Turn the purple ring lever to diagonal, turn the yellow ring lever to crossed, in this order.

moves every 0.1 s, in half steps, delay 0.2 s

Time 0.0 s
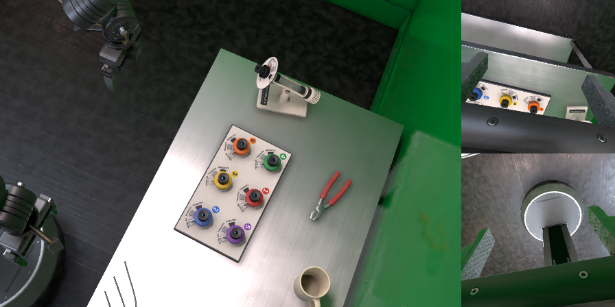C567 R431798320500600500461500408110e386718276 L468799425500600500539501592110e419717462

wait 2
L501498504499500498500
L503498509497500497500
L507498519494500496500
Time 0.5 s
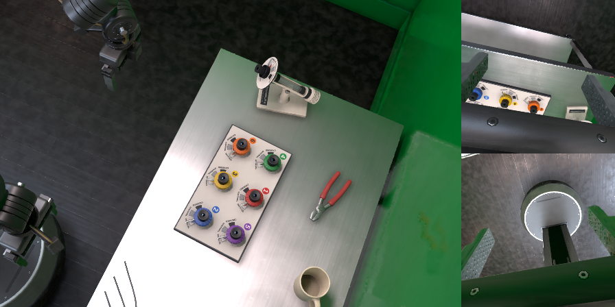C567 R431798320500600500461500408110e386718276 L469799425500600499539501592110e419717462

L510500526492500495500e483510528
L513500534491500493500e478512534
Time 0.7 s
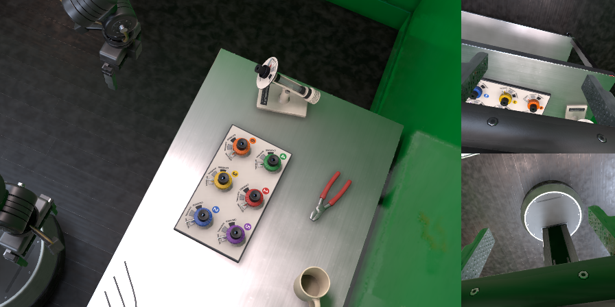C567 R431798320500600500461500408110e386718276 L469798426501600498539501592110e418717463

L512502538488500492500e475518541
L514504544488500490500e472526551
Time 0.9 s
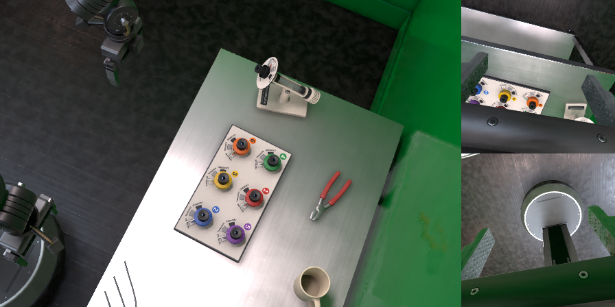C567 R431799320500600500461500408110e386718276 L470798429503600495539503592110e417718466

L517508547484500487500e467532555
L519512551484502485500e465540560
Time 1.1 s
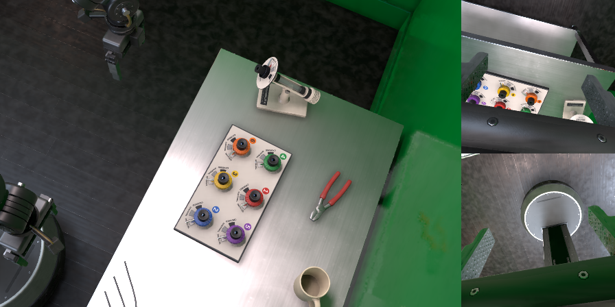C567 R431798320500600500461500408110e386718276 L471799433506599491539506592110e414720470

L520520552481502484500e465550562
L520528552481504484500e466560564
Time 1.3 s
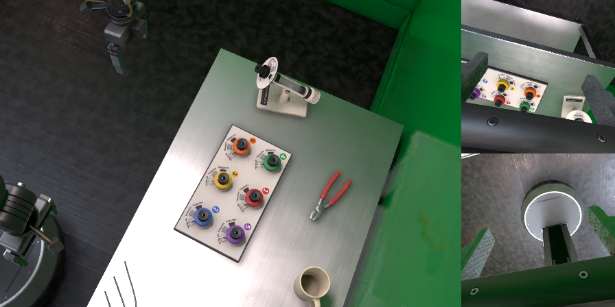C567 R431799320500600500461500408110e386718276 L473800437510598486539509591110e411723475

L522536547480506482500e469570561
L525542538480508482500e475580558
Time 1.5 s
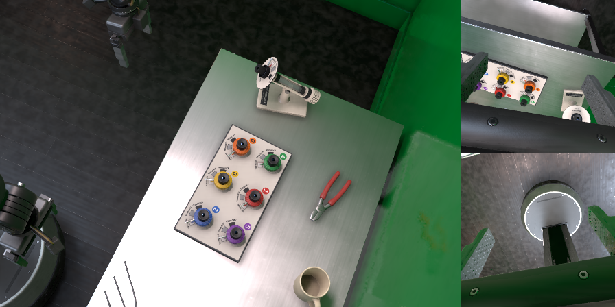C567 R431798320500600500461500408110e386718276 L475802443515597479541513590110e408727481

L528552528480510480500e480590554
L530560517480512480500e486598548
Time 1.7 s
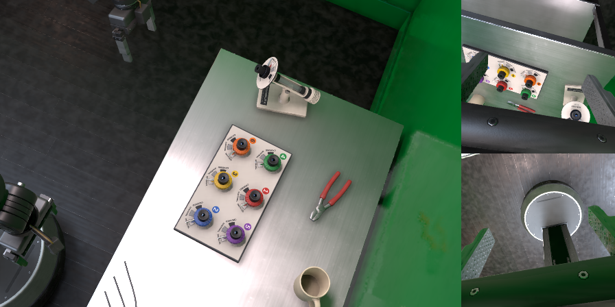C567 R431799320500600500461500408110e386718276 L477805447521594472544517588110e405734488

L534568500479514478500
L540572481481516477500e505610530
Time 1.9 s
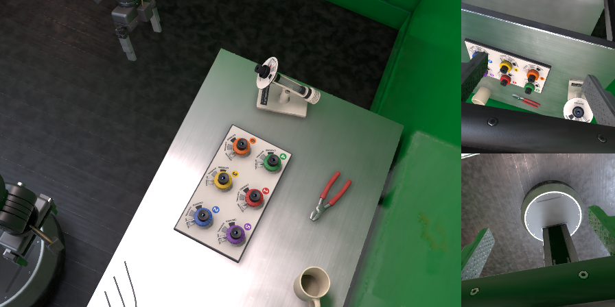C567 R431798320500600500461500408110e386718276 L480811450526590464548520585110e403743493

L545574460482518475500e517612517
L552574438484522474500e533612503
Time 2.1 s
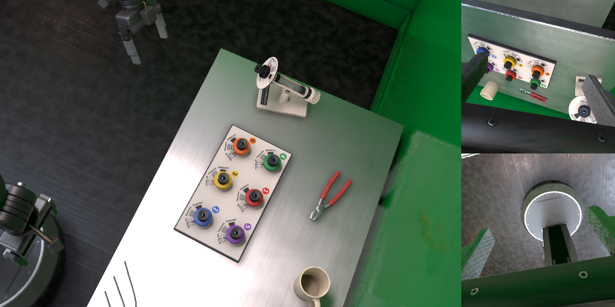C567 R431798320500600500461500408110e386718276 L484818449530585457554522581110e402753497

L556570415485526471500
L559558395487528471500e555600475
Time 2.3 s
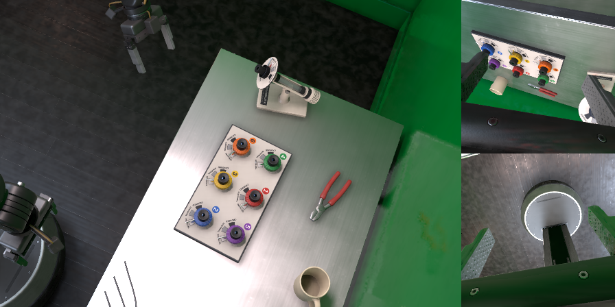C567 R431798321500600500461500408110e386718276 L488825445534579449561522576110e404764499

L558550374491532469500e566590460
L560534356494534466500e576576446
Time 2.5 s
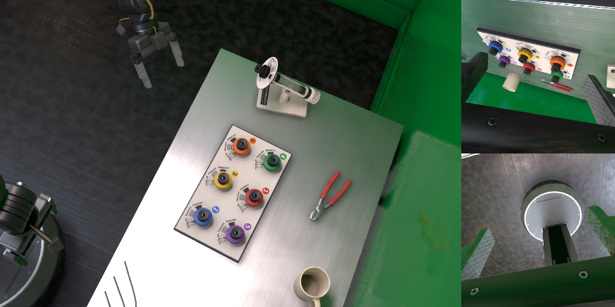C567 R431798320500600500461500408110e386718276 L494832436536573442570519568110e408775498

L558520340499536464500e586562432
L552506331502538461500e589540424
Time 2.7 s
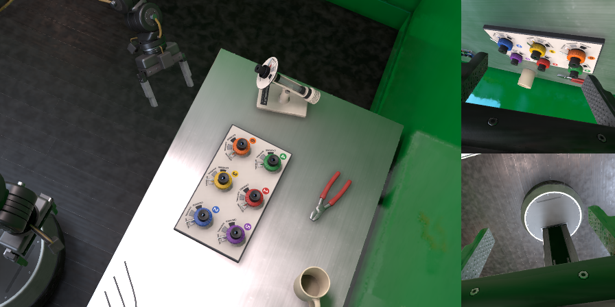C567 R431798321500600500461500408110e386717276 L499836423536568436579514559110e414784494

L546496321508540459500e589524413
L534492317513544455500e595508400
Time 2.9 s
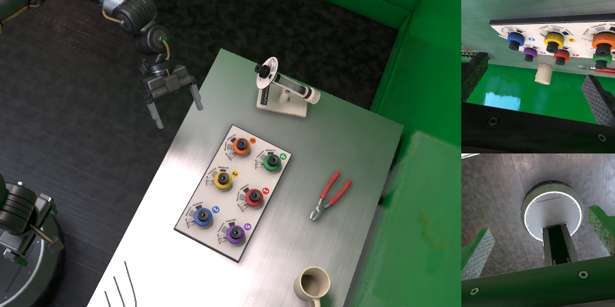C567 R431798321500600500461500408110e386718276 L505838407536563431587503549110e423791488

L520494313520552452500e590492392
L506502321529558446500e587472384
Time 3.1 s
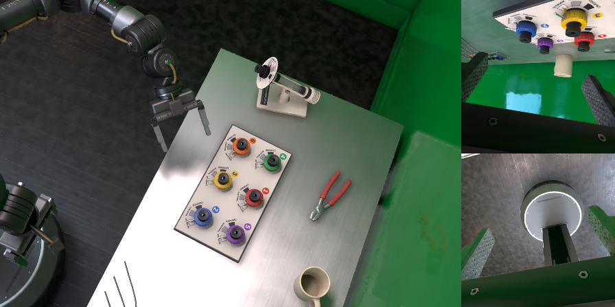C567 R431798320500600500461500408110e386718277 L509838390535560428593489536110e432793479

L498504334537560444500e576460382
L494504353542560440500e568450379
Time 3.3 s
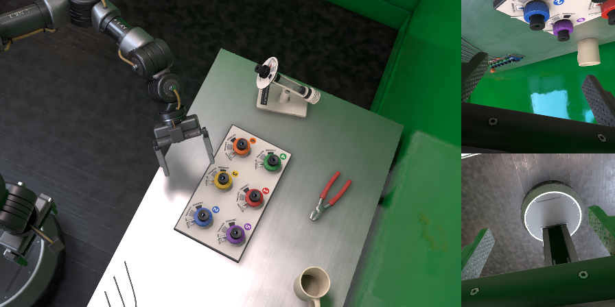C567 R431798320500600500461500408110e386718277 L511837371531559426594471517110e441793469

L493502372545560438500e556436381
L496500397548560439500e543426386
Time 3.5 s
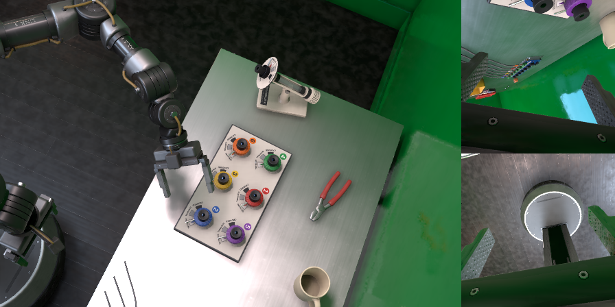C567 R431798320500600500461500408110e386718277 L511838352528564428585448487110e452787451

L500496421550558441500e530422393
L507496444553558442500e519422401
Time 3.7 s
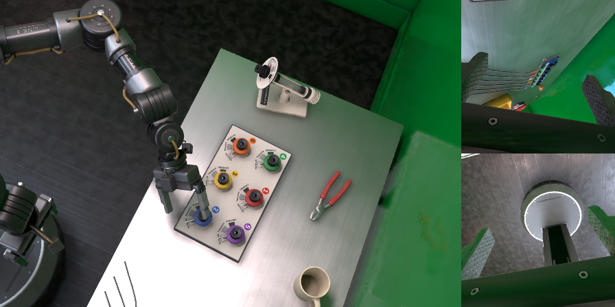C567 R431799320500600500461500408110e386718277 L510838343528568432572438468110e455784445

L513496465556556443500e510422407
L520496484555554447500e503428416
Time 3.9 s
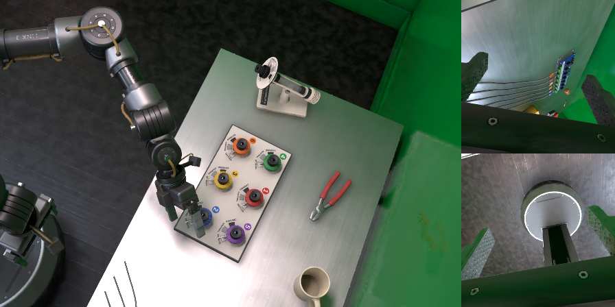C567 R431798320500600500461500408110e386718277 L510838336529573438550433444110e458776434

L525490499555550452500e495430425
L529486510552544457500
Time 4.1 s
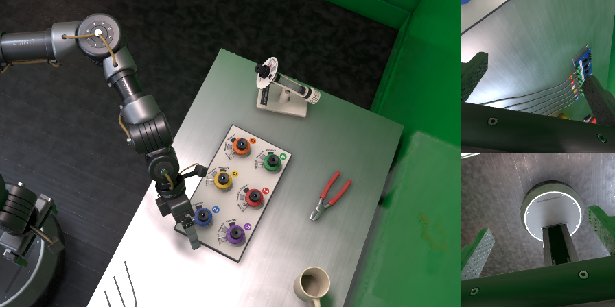C567 R431798320500600500461500408110e386718277 L512838333532578447525438425110e459769425

L530478517550538462500
L530474519546534468500
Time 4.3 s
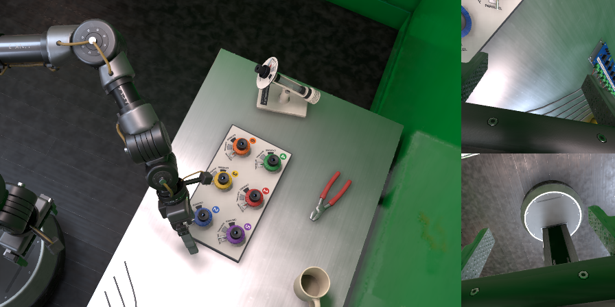C567 R431799320500600500461500408110e386718276 L515837333537581455502451413110e459762417

L528470517541530472500e486452452
L528470517535524474500e487458458
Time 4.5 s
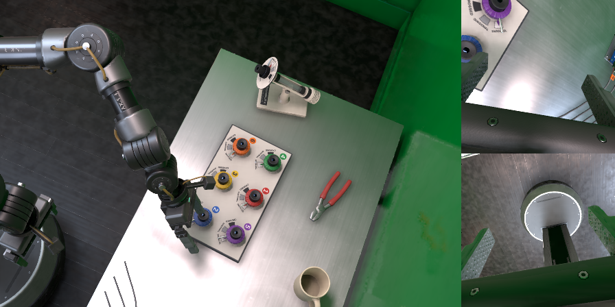C567 R431798320500600500461500408110e386718277 L518835335542583464485467407110e458757412

L523472515528518479500e487466466
L519478512524514485500
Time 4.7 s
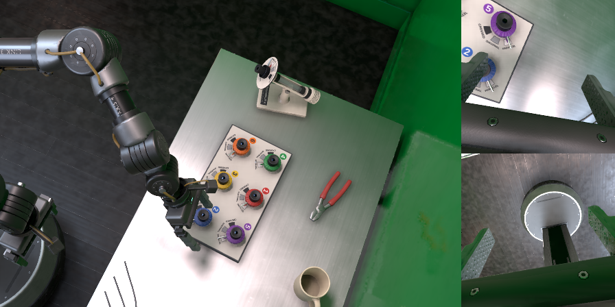C567 R431798320500600500461500408110e386718277 L520832337546583470473481406110e457753407

L514482510517510489500
L508488505511506494500
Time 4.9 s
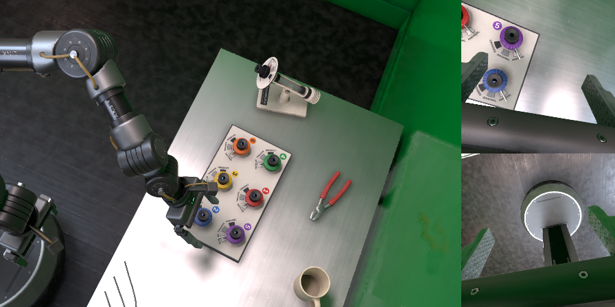C567 R431799320500600500461500408110e386718276 L523829338551582476465494406110e455748403

hold
hold
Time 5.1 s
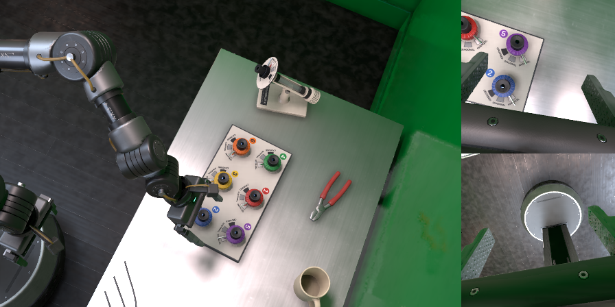C567 R431798320500600500461500408110e386718276 L524828339553582478463499407110e455747402

hold
L509518497499500498460
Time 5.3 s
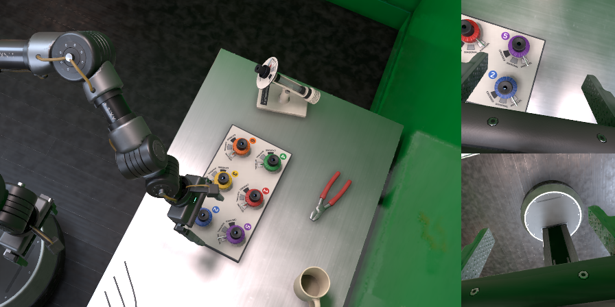C567 R431798320500600500461500408110e386718276 L524827339553582479463500407110e454747401

L518540491499500498460e514548493
L529566487500500500460e521580488
L535580485e521598482
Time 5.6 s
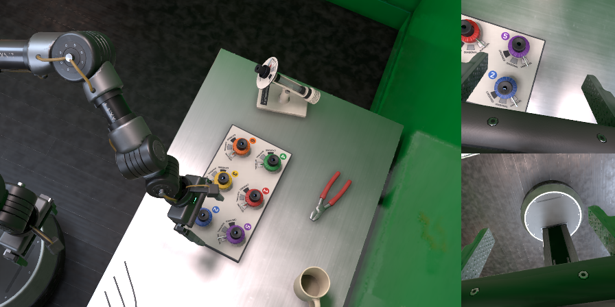C567 R431798320500600500461500408110e386718276 L525828339553582478463500407110e455747401

L539588485500500500460e512592470
L535584485500500500460e504582460
